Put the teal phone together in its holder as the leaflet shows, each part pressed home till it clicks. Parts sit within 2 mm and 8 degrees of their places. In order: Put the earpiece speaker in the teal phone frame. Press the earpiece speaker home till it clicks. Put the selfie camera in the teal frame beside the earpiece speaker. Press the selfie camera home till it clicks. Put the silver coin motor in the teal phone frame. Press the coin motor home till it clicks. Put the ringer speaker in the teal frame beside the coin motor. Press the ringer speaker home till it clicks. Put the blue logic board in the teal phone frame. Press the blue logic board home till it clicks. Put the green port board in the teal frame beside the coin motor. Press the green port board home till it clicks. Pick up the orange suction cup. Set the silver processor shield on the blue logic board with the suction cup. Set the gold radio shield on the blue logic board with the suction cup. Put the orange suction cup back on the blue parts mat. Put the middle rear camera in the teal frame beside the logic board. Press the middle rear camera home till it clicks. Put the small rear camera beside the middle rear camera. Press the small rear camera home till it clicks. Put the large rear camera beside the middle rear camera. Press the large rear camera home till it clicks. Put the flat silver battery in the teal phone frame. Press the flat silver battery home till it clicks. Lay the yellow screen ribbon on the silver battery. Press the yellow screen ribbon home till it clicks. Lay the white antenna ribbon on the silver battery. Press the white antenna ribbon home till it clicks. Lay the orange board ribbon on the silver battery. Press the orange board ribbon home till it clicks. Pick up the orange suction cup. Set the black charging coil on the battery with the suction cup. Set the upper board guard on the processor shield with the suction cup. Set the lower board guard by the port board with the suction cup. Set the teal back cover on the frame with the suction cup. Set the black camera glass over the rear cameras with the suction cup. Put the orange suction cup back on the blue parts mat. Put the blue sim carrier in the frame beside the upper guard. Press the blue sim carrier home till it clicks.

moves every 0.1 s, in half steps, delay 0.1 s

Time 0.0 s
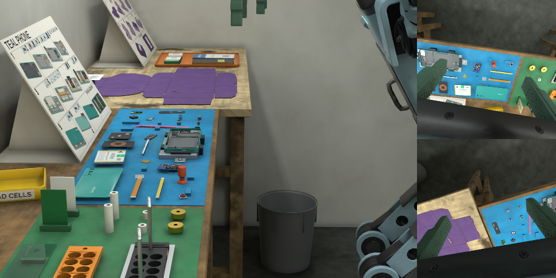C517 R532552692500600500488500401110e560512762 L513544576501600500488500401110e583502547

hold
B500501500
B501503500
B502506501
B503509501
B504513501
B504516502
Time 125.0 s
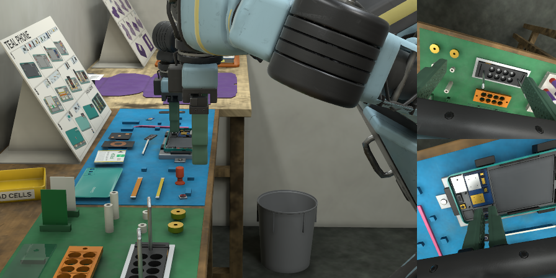C517 R479615633501600499498499400008e539550679 L495579487500600500499500400110e527530417

R499506502500498500500
hold
hold
hold
R500500500500500500504
hold
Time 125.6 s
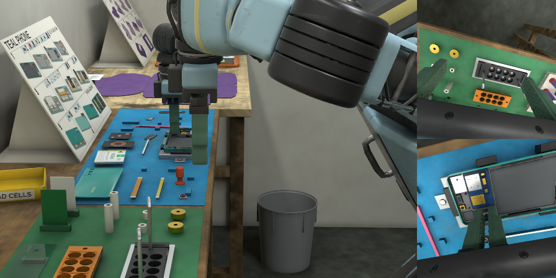C517 R479616634500600499499499400008e539550679 L495579487500600500499500400110e527530417

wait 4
R500498500
R501494498
R500494496500502500500
R499498493500504500500
hold
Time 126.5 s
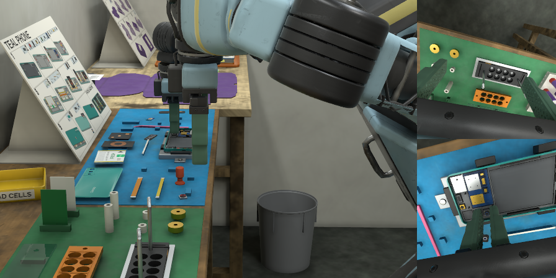C517 R479615633500600499498499400012e539550679 L495579487500600500499500400110e527530417

R499502497
R498500499500500500489
R500500500
hold
hold
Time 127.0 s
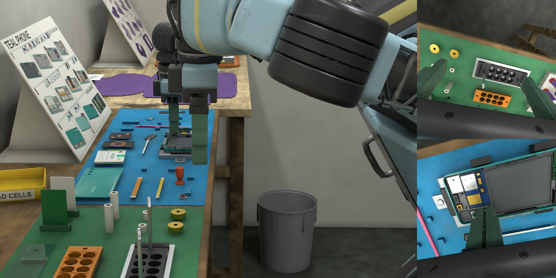C517 R478615632500600499497499400002e539550679 L495579487500600500499500400110e527530417

hold
R500502500
R500506500
R500512500
R500514500
R500522500
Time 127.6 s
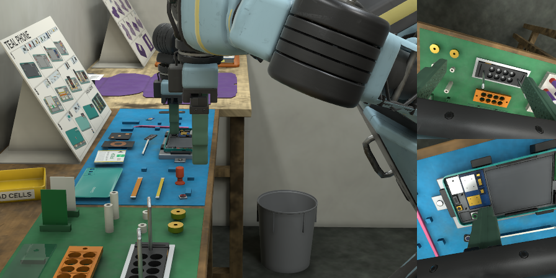C517 R478616632500600499497499400000e539550679 L496579487500600500499500400110e527530417

R500528500
hold
R500524500
R500512500
R500498500
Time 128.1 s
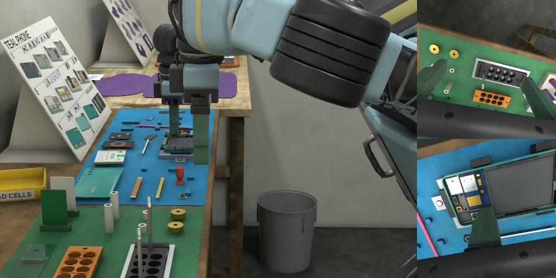C517 R478616632500600500497500400000e538551679 L496579487500600500499500400110e527530417

R500488500
R501476498499500502524
R501472498
R500474500
R500484500
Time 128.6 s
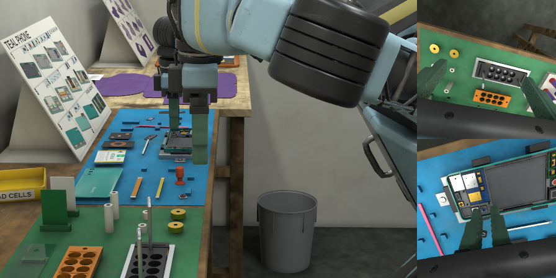C517 R478611632499600499497499400021e539549679 L495579487500600500499500400110e527530417

hold
hold
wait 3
R500500491500504500500e497492498
R501500478500510500500
R504500452500520500500
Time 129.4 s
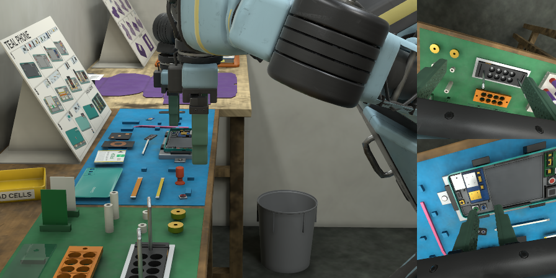C517 R479610632500600499496499400024e539548679 L495579487500600500499500400110e527530417

R507502428501530498500
R508500410500538500500
R508500401500540500500
R509500399500542500500e445488455
R510500402500542500500e445484448
